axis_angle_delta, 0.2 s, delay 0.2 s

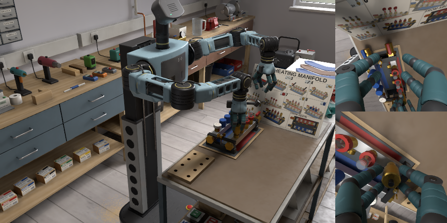R 451 24 131, 0 0 -100, 57 -82 0, 27, tips 19 -21 131, 19 21 131, -19 22 131, -19 -21 131. L 463 281 230, 0 0 -100, 97 -26 0, 37, tips 19 27 131, 19 -27 131, -19 -26 131, -19 27 131. Base. Camera 996 -1211 889, -54 71 -46, 80 60 -2

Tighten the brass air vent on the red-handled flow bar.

right position: 0.0 -0.1 0.0; rotation: 0.00 0.00 1.00 63.5; gripper: 1.8; thumb: 0.0 0.5 0.0; index: 0.0 -0.5 0.0; middle: 0.0 -0.5 0.0; ring: 0.0 0.6 0.0
left position: 0.0 0.0 0.0; index: 0.0 0.0 0.0; middle: 0.0 0.0 0.0; ring: 0.0 0.0 0.0
base: 0.0 0.0 0.0
